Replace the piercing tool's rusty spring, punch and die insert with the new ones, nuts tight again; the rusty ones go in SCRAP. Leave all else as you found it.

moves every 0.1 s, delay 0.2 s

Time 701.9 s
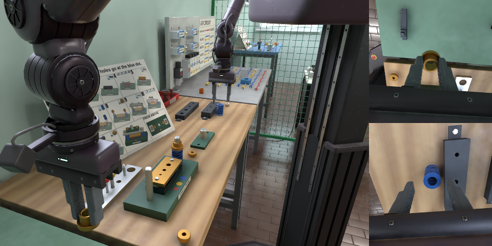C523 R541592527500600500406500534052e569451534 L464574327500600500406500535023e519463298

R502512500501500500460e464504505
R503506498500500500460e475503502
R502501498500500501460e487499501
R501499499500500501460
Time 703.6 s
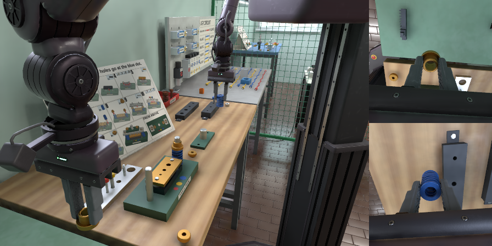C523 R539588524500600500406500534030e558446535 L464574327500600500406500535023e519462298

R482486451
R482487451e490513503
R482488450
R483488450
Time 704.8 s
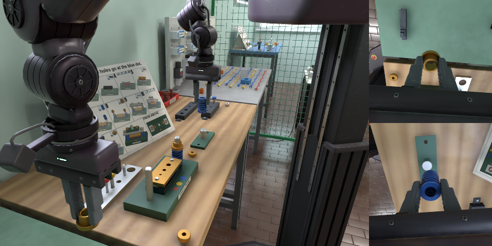C523 R514571458500600500406500534030e513472527 L464574327500600500406500535023e519463298

R483490450e447511447
R484490450e452498444
R483490450e456484441
R482490450e463474440
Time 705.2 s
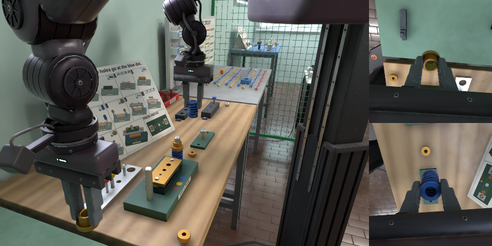C523 R506568438500600500406500534030e494477510 L464574327500600500406500535023e519462298

R483491451e474478443
R483491451e482481448
R483491451e488483450
R482491451e493490454
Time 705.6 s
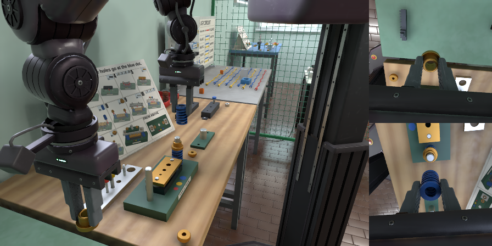C523 R498564416500600501406500534030e478468483 L464574327500600500406500535023e519462297

R482492452e497496458
R482492452e500497457
R482493452
R482494453
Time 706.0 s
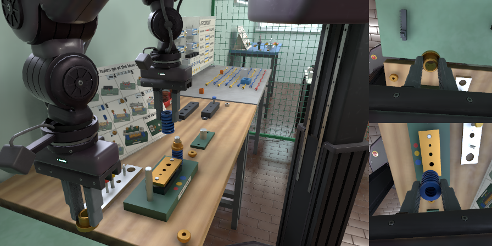C523 R489560391500600501406500535030e474463457 L464574327500600500406500535023e519462297

R486498460e507498462
R490501471e507492468
R494500485e504492481
Re501497494
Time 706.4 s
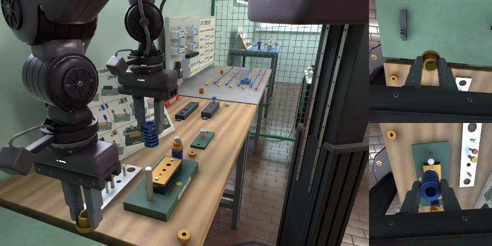C523 R482559374501600501406500534030e476463444 L464574327500600500406500535023e519462297

hold
hold
hold
hold
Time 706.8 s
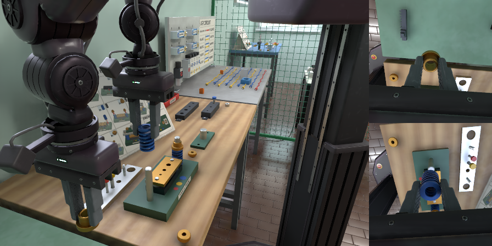C523 R481559372500600500406500534030e477460439 L464574327500600500406500535023e519462297

hold
R501499501
R501499502
R500499503
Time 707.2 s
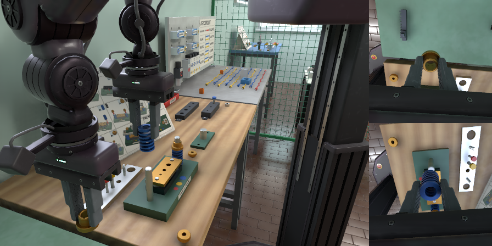C523 R481560372500600500406500534030e478461439 L464574327500600500406500535023e519462297

R500499503
R501499502
hold
hold
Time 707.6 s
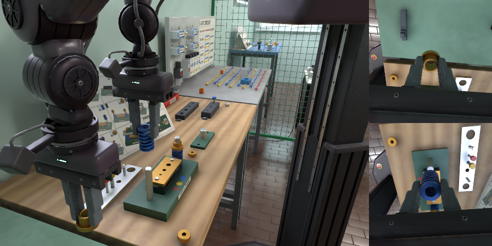C523 R481560372500600500406500534030e477461440 L464574327500600500406500535023e519462297

R502510501
R501521502
R501525502
R501522501
R501515501
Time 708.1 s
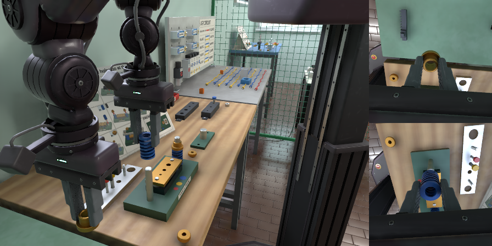C523 R481566372500600500406500534030e478464439 L464574327500600500406500535023e519462297

R502508501
R502505501
R501504502
hold
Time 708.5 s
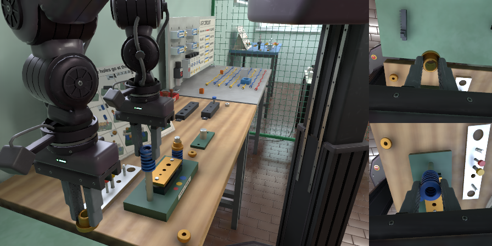C523 R481573372500600500406500534030e479469437 L464574327500600500406500535023e519462297

hold
hold
R501510501
R501523501e505512491
